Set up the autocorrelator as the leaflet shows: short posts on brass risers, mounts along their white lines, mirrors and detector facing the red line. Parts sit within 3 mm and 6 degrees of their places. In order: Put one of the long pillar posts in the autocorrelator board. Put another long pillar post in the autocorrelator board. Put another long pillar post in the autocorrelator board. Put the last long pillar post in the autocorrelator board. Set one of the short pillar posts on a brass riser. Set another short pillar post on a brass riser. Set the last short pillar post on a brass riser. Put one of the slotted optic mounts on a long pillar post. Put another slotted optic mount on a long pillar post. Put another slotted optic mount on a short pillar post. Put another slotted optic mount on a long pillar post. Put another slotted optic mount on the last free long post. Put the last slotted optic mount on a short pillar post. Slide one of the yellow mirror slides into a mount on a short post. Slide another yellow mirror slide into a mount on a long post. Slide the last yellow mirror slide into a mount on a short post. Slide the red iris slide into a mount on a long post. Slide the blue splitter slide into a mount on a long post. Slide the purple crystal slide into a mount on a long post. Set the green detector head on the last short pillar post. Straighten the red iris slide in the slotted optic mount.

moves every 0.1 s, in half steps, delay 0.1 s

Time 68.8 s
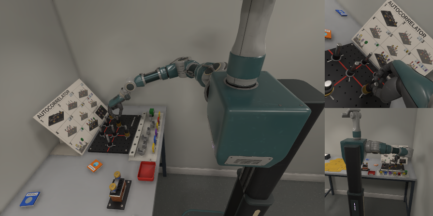C536 R421653449496600497402495483017t514530624i524562625m506562625r490542557l478541552e526586464

R558448521502500498500i499502500l500500503
R581474529r500499503l501500503
R591504532502500496500r500500502l501500502
R589522532r500500502l501500502
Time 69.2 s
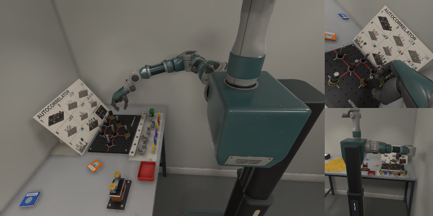C536 R430643452497600498402497482025t515527624i524567625m506567625r490540563l478540557e537578467

R583538528
R577544525502500498500r500500502
R564546522
R552546517502500498500
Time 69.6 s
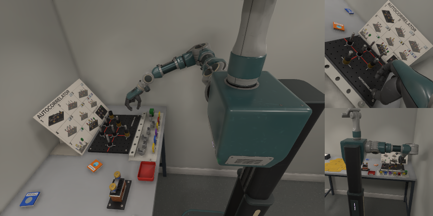C536 R450650460498600499402498482026t515526624i523567625m506567625r490540565l479539559e550570468

R535544511502500498500
R522538504
R512522499500500498500
hold
